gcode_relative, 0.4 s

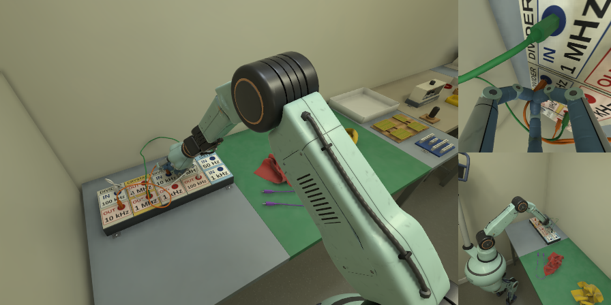R 657 -147 77, 65 20 -74, -55 79 -27, 0, tips 0 -9 133, 4 3 130, -8 6 134. Base. Camera 136 206 671, 43 -62 -66, -81 -58 1

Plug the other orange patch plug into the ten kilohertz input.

G91 G1 X0.1 Y0.8 Z-13.2 A0.0 B0.0 C0.0 S8.7
M100 (thumb) 0.0 1.0 -0.2
M100 (middle) 1.0 0.1 0.0
